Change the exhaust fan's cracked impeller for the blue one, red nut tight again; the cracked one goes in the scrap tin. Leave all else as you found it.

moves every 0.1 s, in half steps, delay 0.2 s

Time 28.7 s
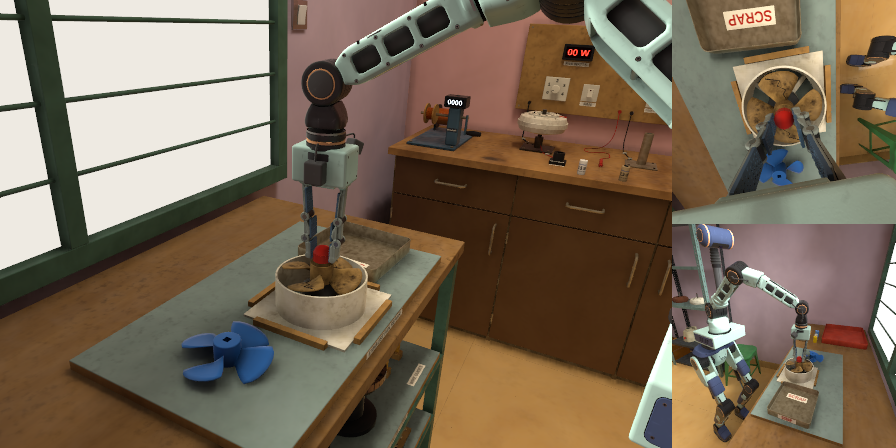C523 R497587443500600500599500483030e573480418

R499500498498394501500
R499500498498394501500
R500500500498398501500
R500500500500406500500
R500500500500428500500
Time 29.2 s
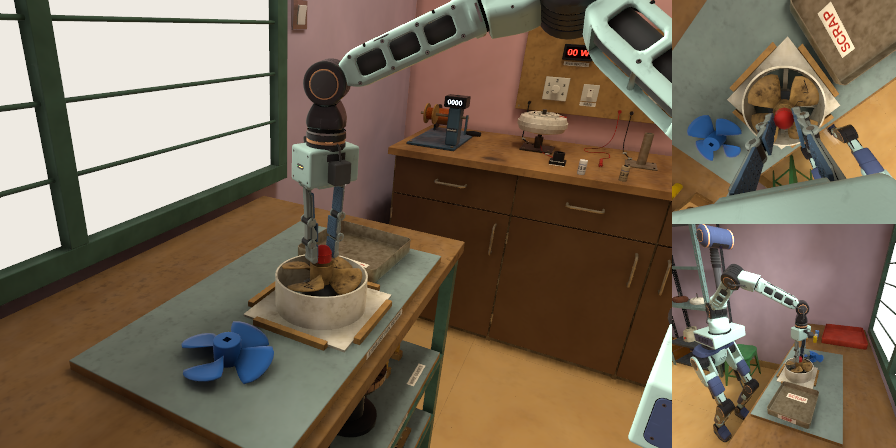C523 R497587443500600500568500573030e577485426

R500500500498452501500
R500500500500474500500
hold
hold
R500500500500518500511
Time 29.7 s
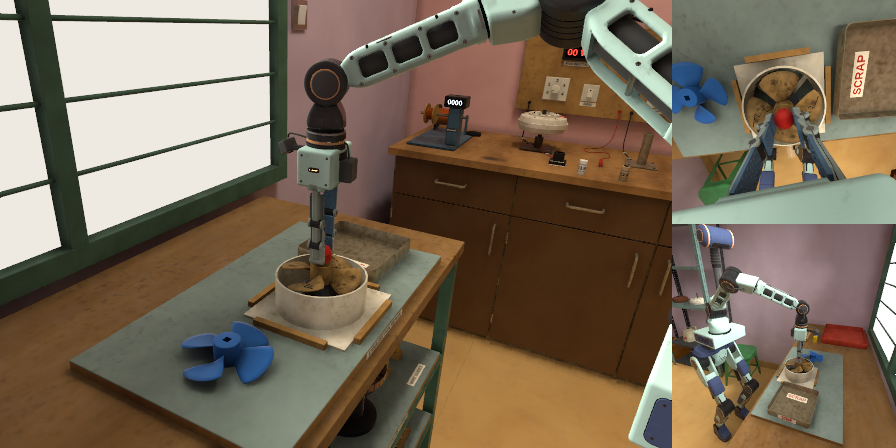C523 R497587443500600500534500594030e578487428

R502500499500540500500
R502500499500566500500
R500500500500588500500
R500500500498600501500
R500500500498606501500
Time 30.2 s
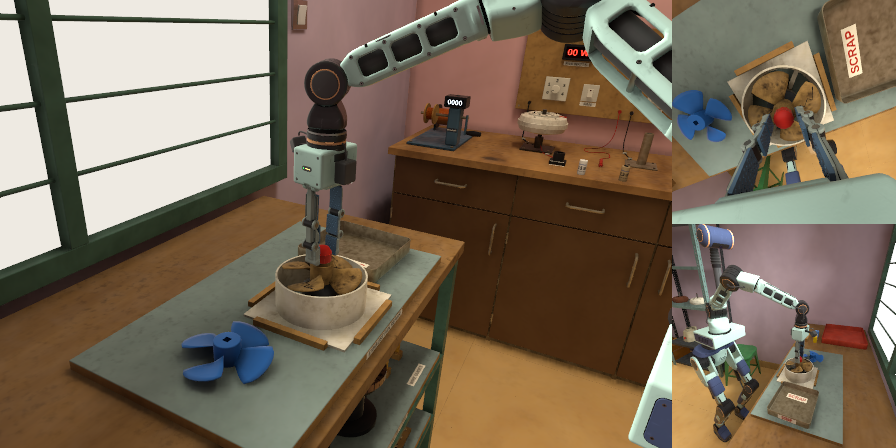C523 R497587443500600500573500568042e576484425

R501500502500608500500
R500500500499608498500
R500498500499608498500
R500500500500608500500
R500500500500610500500
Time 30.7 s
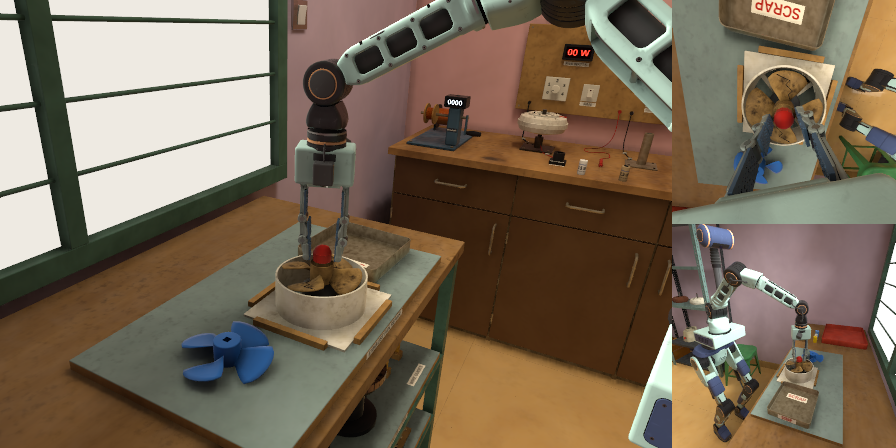C523 R497587443500600499596500474042e572480418

R500500500500608500500
R498500501500608500500
R500500500500608500500
R500500500500610500500
R500500500499606498500e486496480
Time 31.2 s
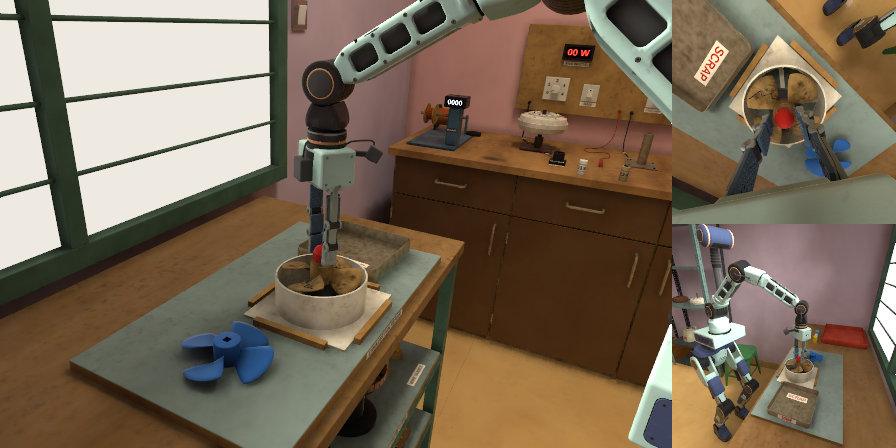C523 R497587443499600500526500403042e568477411

R500500500499608498500
R500500500500608500500
R500498500500608500500
R500498500500608500500
R500500500500610500500
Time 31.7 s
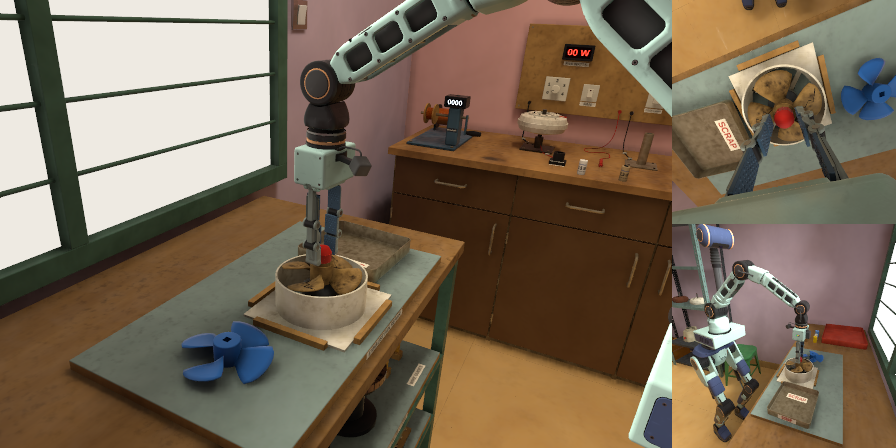C523 R497587443500600500431500427042e564476404

R500500500500608500500
R500500500500606500500
R500502500500608500500
R500502500500610500500
R500500500500610500500
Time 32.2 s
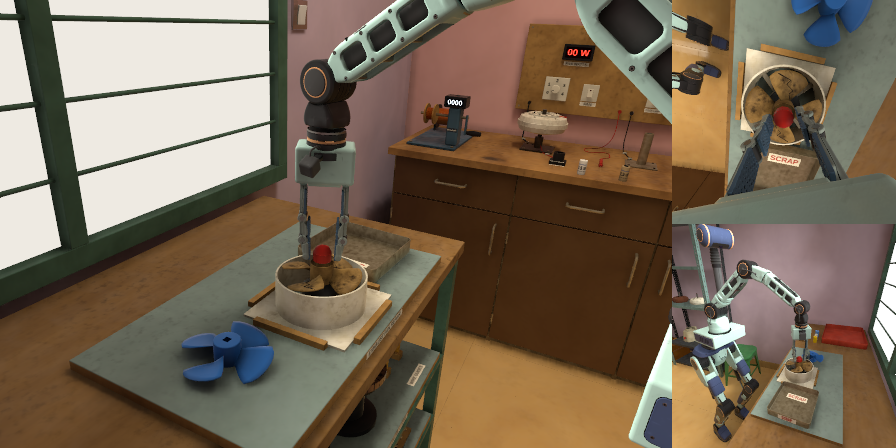C523 R497587443500600500402500522042e559476397

R500500500500610500500
R500500500500608500500
R502500499500608500500
R502500499500608500500
R500500500499604498500
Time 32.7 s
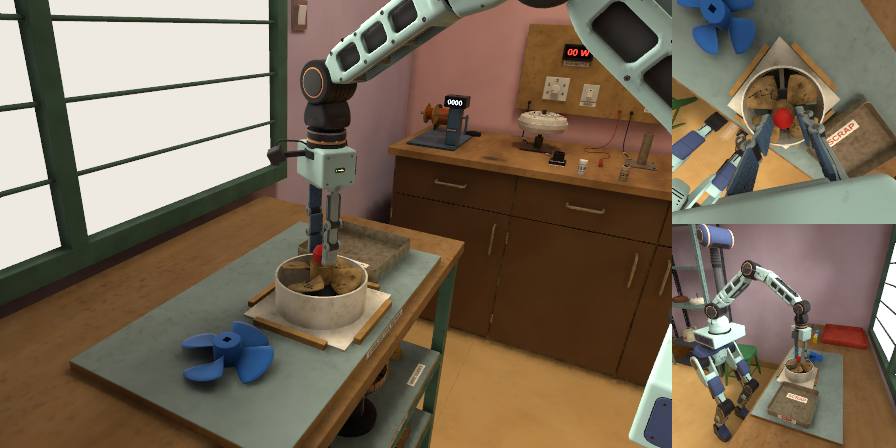C523 R497587443500600500469500595042e555478390

R500500500500596500500
R500500500500576500500
R500500500500546500483
R498502501500506500500
R500500500500470500500
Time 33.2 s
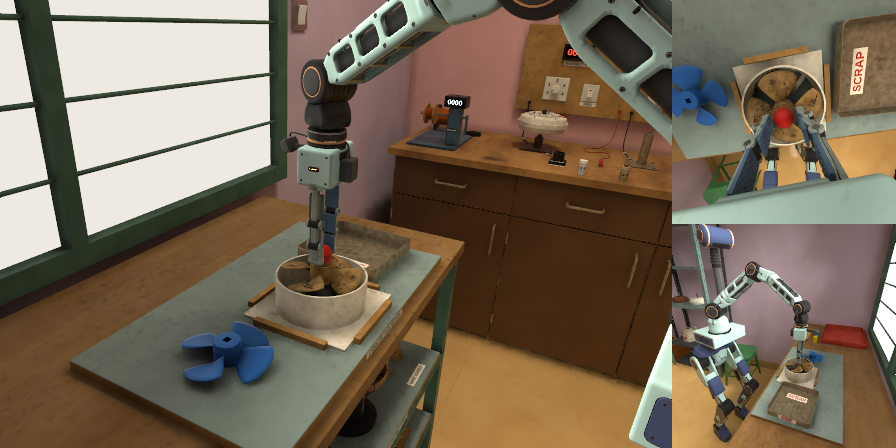C523 R497587443500600500544500590040e551480385

R500498500502436499500
R503498501502412499500
R501498502500400500492
R501498502500394500500
R501498502500392500500
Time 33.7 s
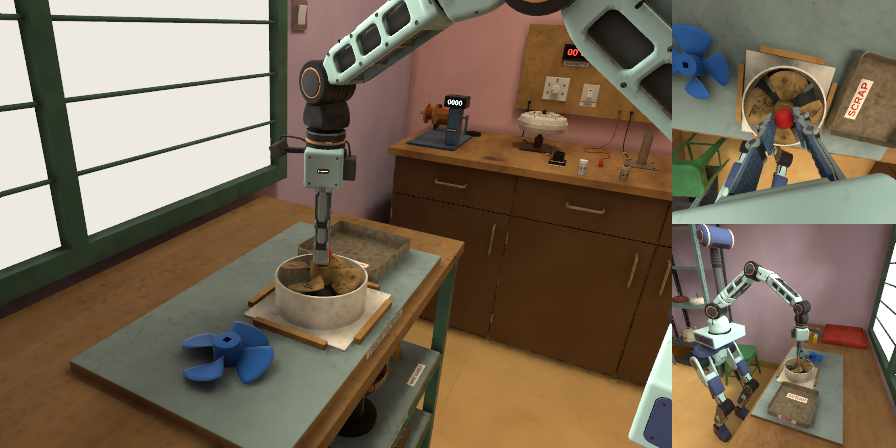C523 R497587443500600500483500599030e554478389

R501498502500390500500
R501498502500390500500
R501498502500392500500
R501498502500392500500
R501498502500392500500
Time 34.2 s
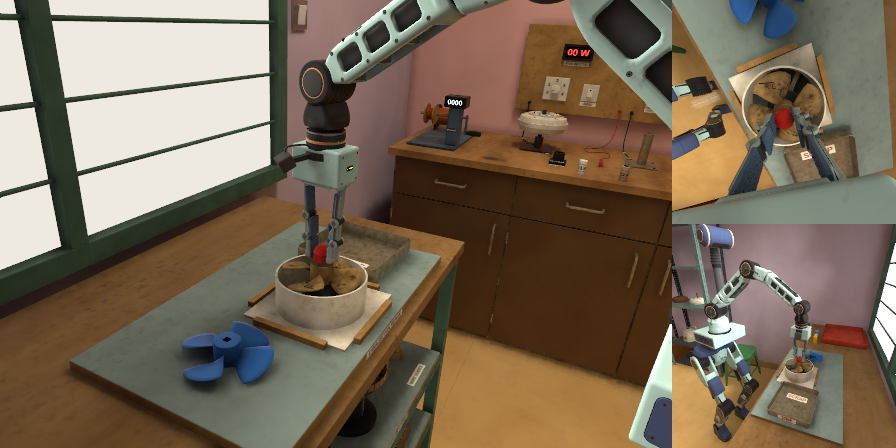C523 R497587443500600500407500536030e558476396

R499498503500392500500e522500532
R499498503500390500500
R499498503500392500500
R499498503500390500500
R499498503500392500500
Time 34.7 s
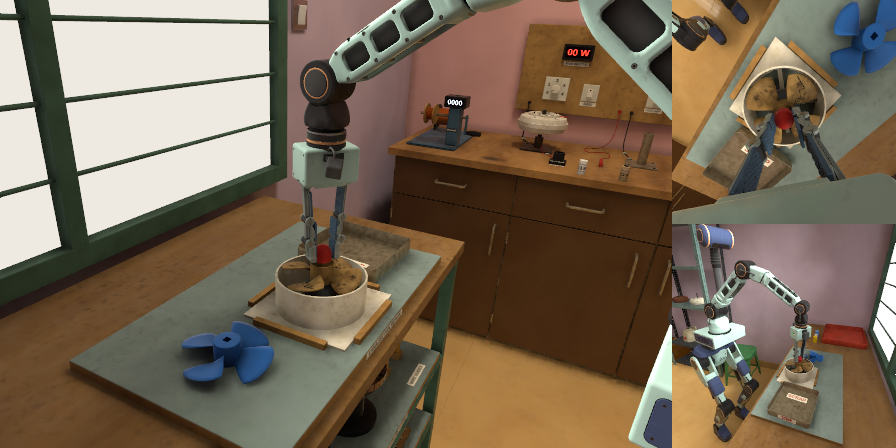C523 R497587443500600500421500439030e564476404

R499498503501390502500
R498498501501390502500
R498498501500392500500
R498498501500392500500
R498498501501390502500
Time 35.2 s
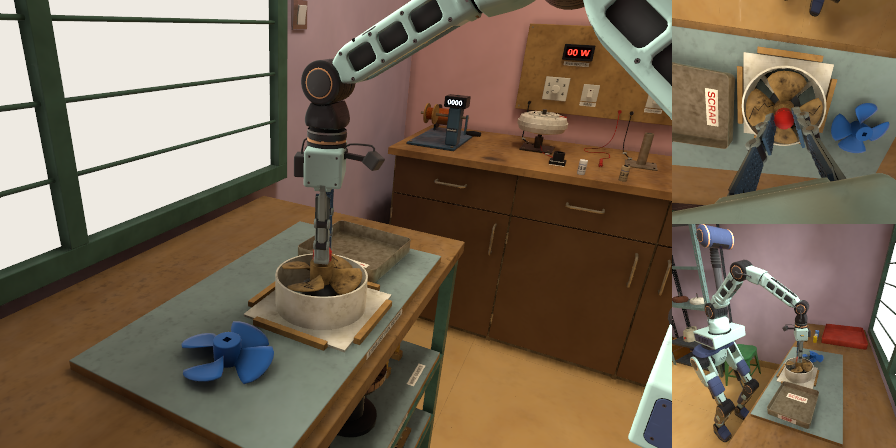C523 R497587443500600500511500401030e568477410

R498498501501390502500
R498498501500390500500
R498498501500390500500
R499498498501392502500
R499498498501390502500
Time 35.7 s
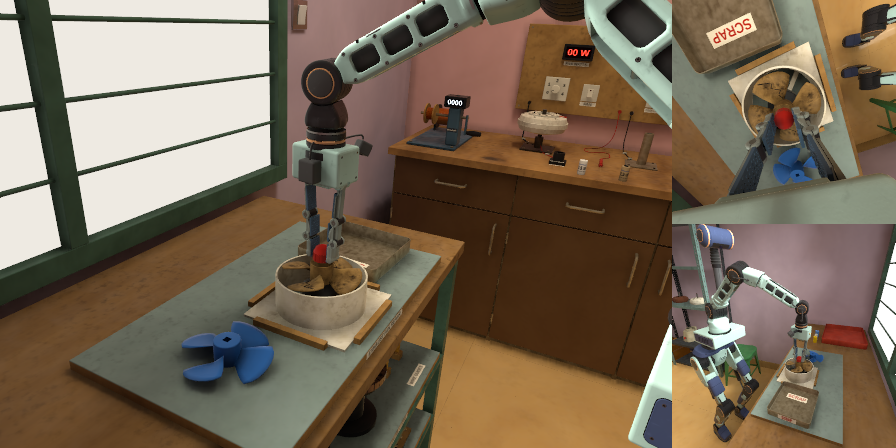C523 R497587443501600500591500459030e572480417

R499498498500390500500
R500498500498392501500
R500498500498392501500
R502498499500396500500
R502500499500404500500
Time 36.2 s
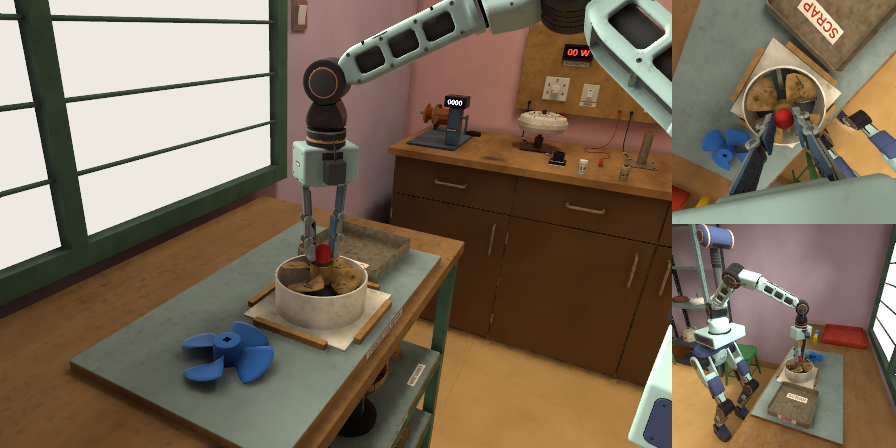C523 R497587443500600500582500557030e576483424

R500498500500426500500
R500498500500448500500e508512516
R499500498500474500500
R500500500500492500500
hold
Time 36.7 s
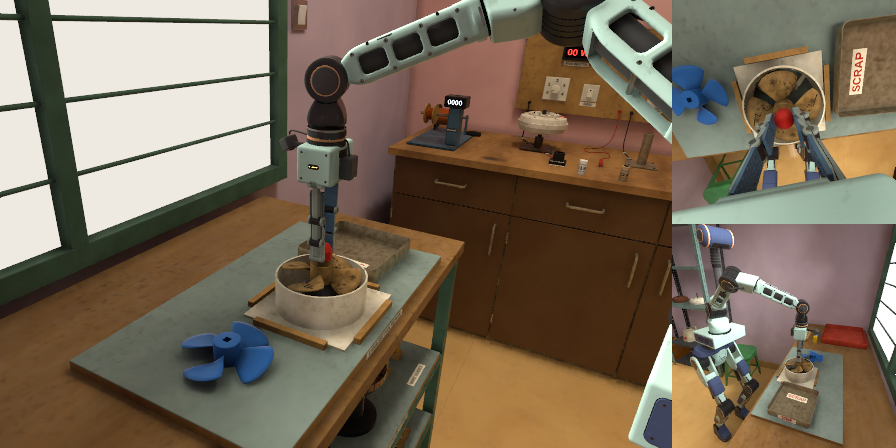C523 R497586443500600500534500594030e578486428

hold
R501486497
R500470491500504500500
R500466469500518500500
R501472442500534500500
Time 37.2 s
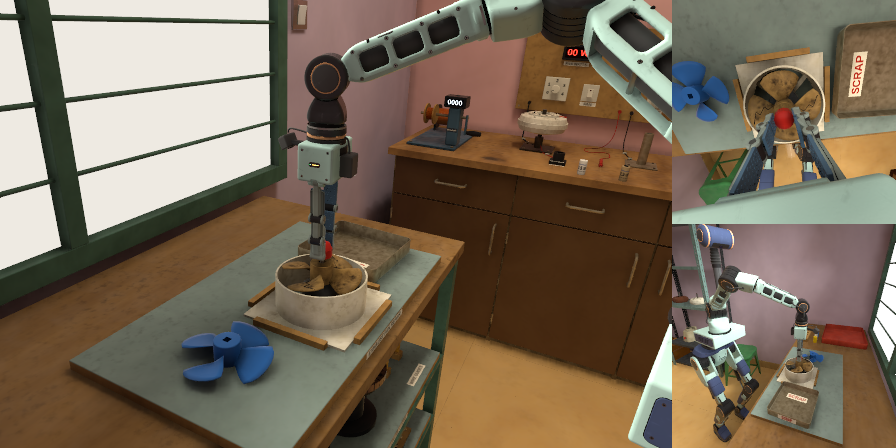C523 R497583442500600500535500594030e579485427

R499486411500550500500
R498500392499564498500
R499508385499568498500
R500508386499566498500
R501512397498560501500
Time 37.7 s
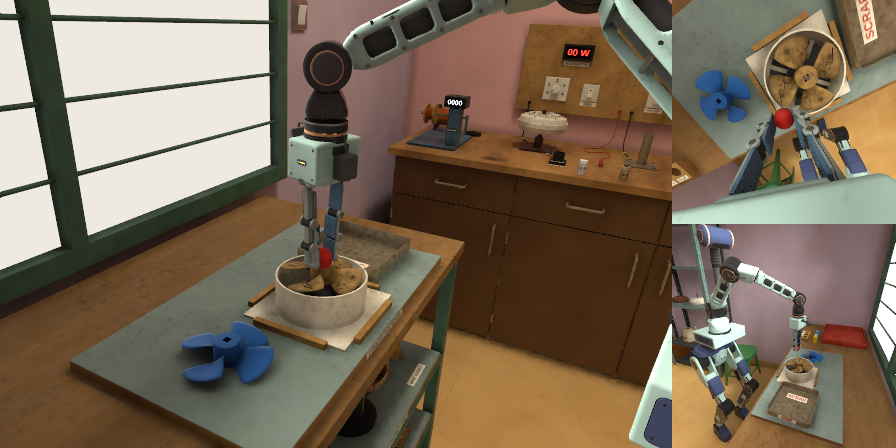C523 R497581418500600500575500566030e577474415

R500524413498552501500
R500554436497538499500
R500584455499526498500
R500596478500514500500
R500590491
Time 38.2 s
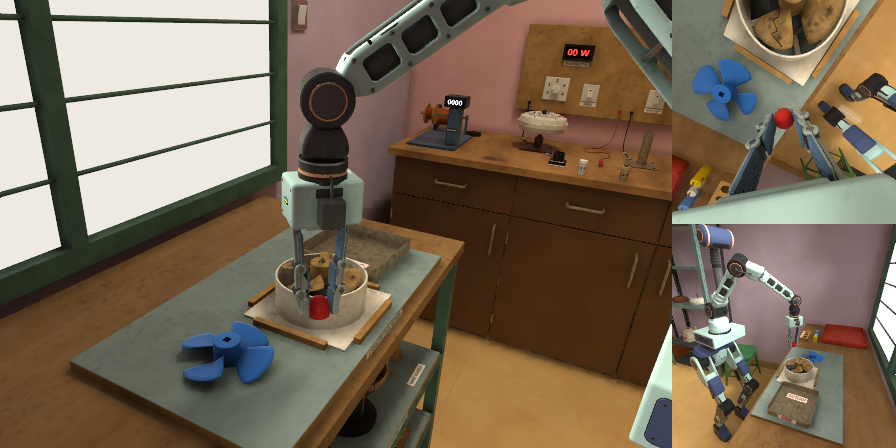C523 R497592397501600500596499529030e569473405

R499570498
R500554500
R501534502
R500520500
R500508500
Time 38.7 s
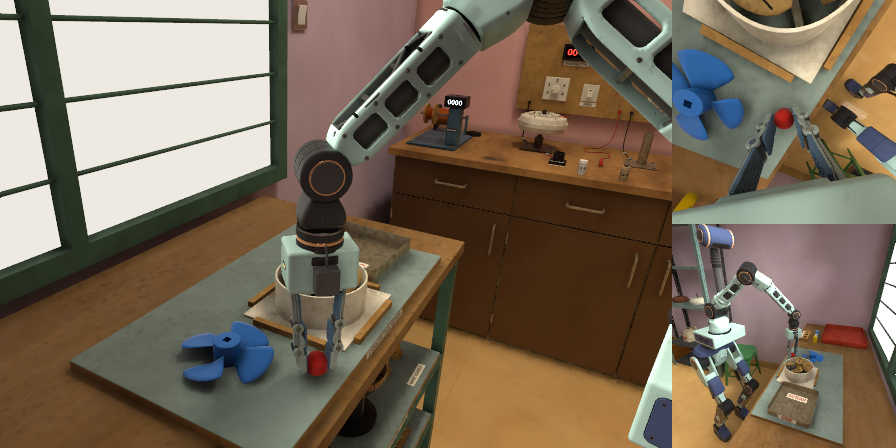C523 R497610396500600500596500527030e561481407

hold
hold
R500500500500500500522
hold
hold
hold
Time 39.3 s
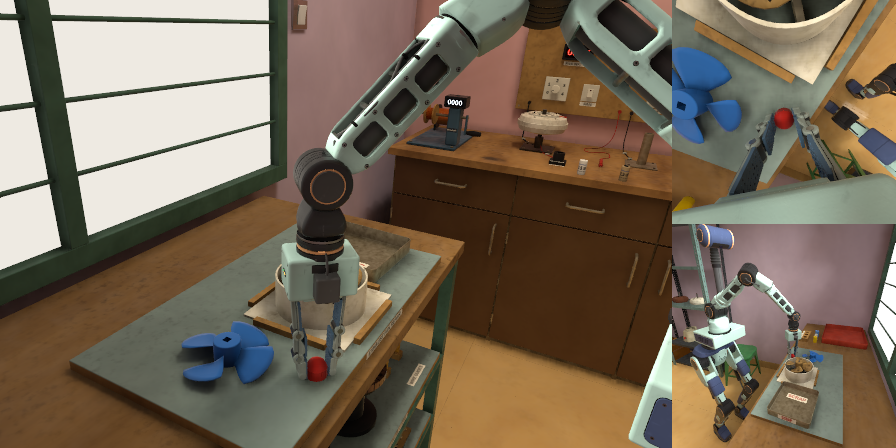C523 R497611396500600500596500527032e560482407

hold
hold
R500492500500502500505
R500478500
R500452500500500500500
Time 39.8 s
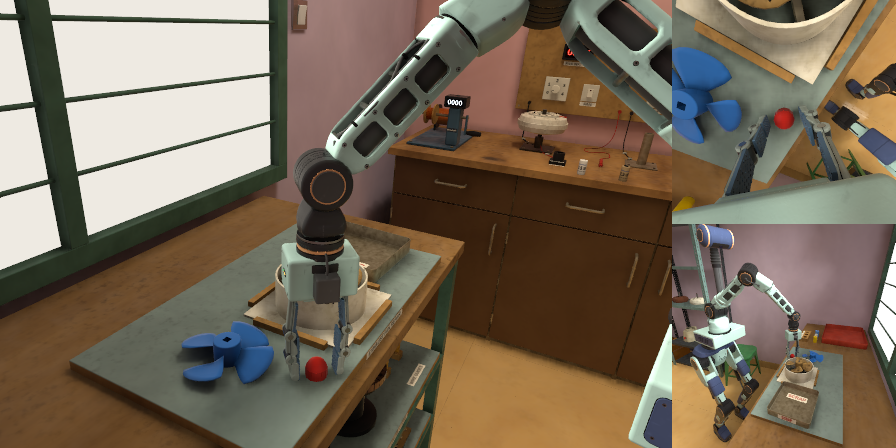C523 R497611396500600500596500527054e561481407

R500422500
R499402507
R500398522500504500500
R501416544500508500500
R500442569499514498500
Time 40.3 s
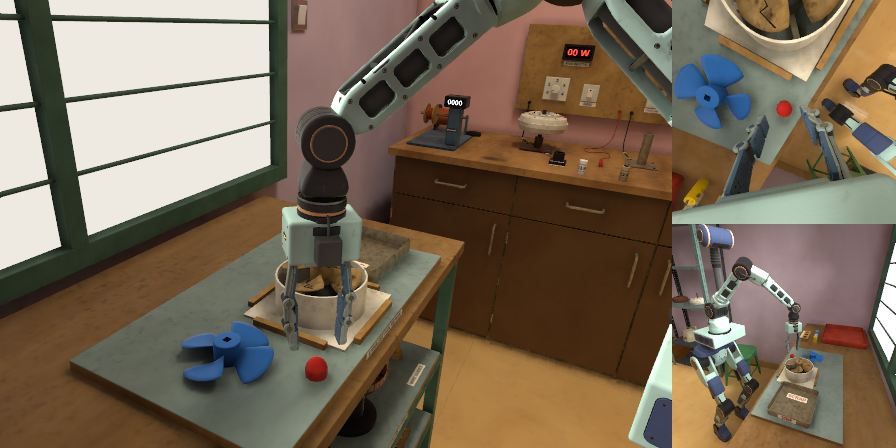C523 R497593397500600500597500526057e570471405

R500468591499518498500
R500486609500522500500
R501492615500522500500
R502494617500522500500
R500504605500520500500
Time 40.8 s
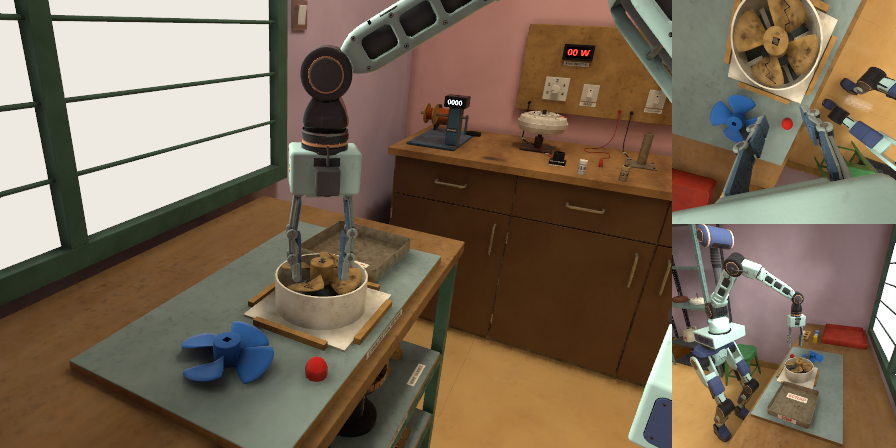C523 R497581420500600500599500510057e575472411

R499520585500518500500
R499536556502512499500
R501548529
R499546507
R501532502
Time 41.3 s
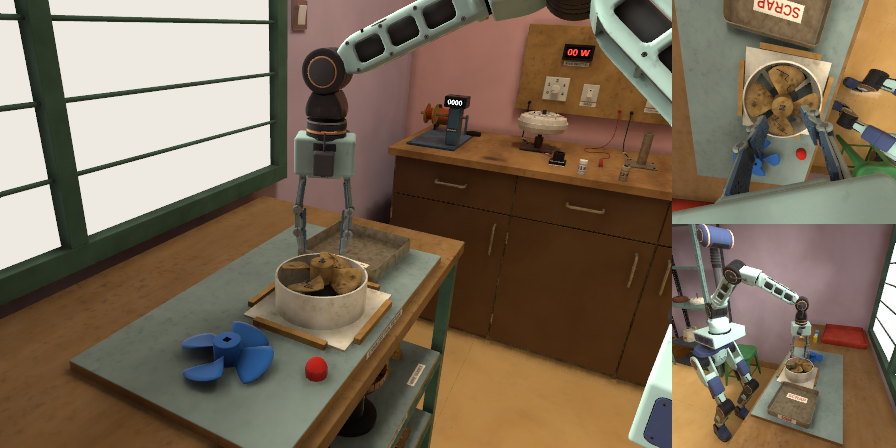C523 R497586443501600499600499495057e573481419

R500518500501500502476
hold
hold
hold
hold
